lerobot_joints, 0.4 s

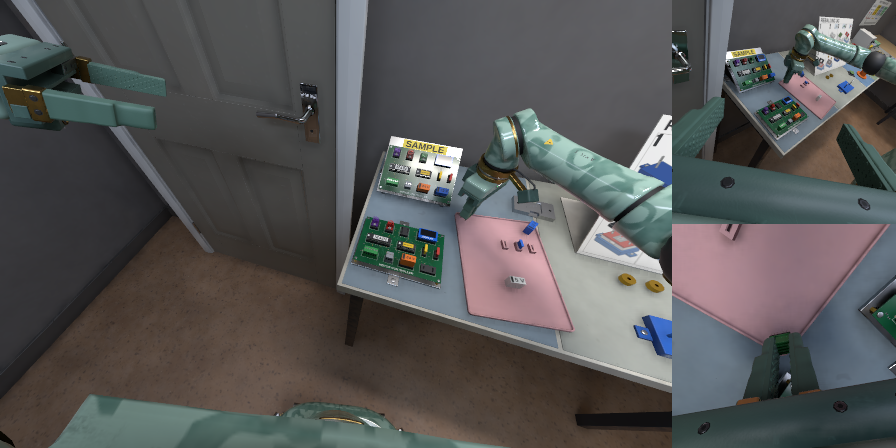R joints 77 35 -73 69 -141 106 136, 588 -275 42, 0 0 -100, -67 74 0, 12. L joints 22 80 11 124 -68 65 -41, 418 247 373, 38 -85 -37, -87 -46 16, 110. Torso joints 307. Base. Camera 153 8 513, 61 6 -79, 10 -100 0
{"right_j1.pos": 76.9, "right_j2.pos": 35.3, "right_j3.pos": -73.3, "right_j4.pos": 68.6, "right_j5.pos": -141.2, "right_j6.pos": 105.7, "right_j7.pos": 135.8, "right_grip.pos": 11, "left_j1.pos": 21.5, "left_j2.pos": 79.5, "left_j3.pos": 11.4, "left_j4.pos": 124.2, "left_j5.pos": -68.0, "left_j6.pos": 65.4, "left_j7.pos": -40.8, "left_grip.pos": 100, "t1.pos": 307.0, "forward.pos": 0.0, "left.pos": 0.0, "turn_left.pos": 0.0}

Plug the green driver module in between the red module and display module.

{"right_j1.pos": 82.3, "right_j2.pos": 36.1, "right_j3.pos": -78.4, "right_j4.pos": 73.7, "right_j5.pos": -137.3, "right_j6.pos": 107.4, "right_j7.pos": 113.2, "right_grip.pos": 0, "left_j1.pos": 21.5, "left_j2.pos": 79.5, "left_j3.pos": 11.4, "left_j4.pos": 124.2, "left_j5.pos": -68.0, "left_j6.pos": 65.4, "left_j7.pos": -40.8, "left_grip.pos": 100, "t1.pos": 307.0, "forward.pos": 0.0, "left.pos": 0.0, "turn_left.pos": 0.0}
